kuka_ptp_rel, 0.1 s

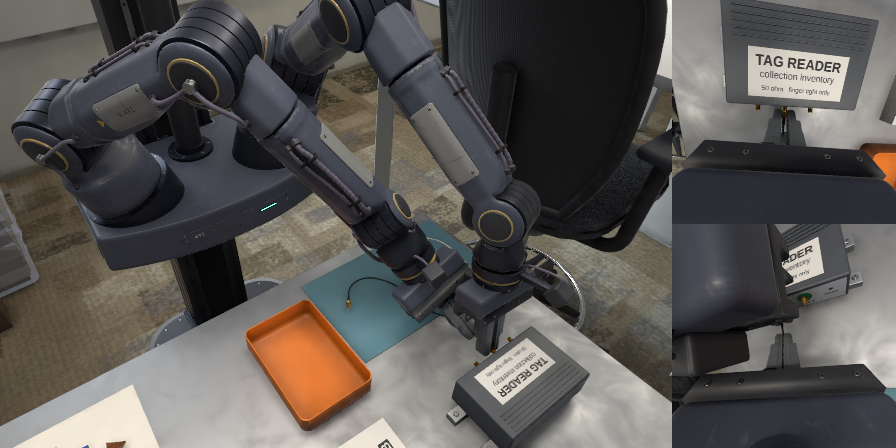R joints -38 74 -3 81 68 -19 147, 574 183 40, 62 31 -73, 0 -92 -39, 1. L joints -22 63 -41 76 30 41 160, 612 184 45, 17 -7 -98, -1 -100 7, 7. Torso joints 535. Base. Camera 835 -236 662, -62 42 -66, 58 82 -2

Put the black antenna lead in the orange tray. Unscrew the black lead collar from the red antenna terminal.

R: PTP_REL {A1 -0.07, A2 0.06, A3 -0.07, A4 -0.10, A5 0.24, A6 0.04, A7 -0.17}
R: GRIP(0.0)
L: PTP_REL {A1 4.53, A2 -1.84, A3 4.13, A4 -0.34, A5 2.32, A6 0.90, A7 -3.98}
L: GRIP(0.4)
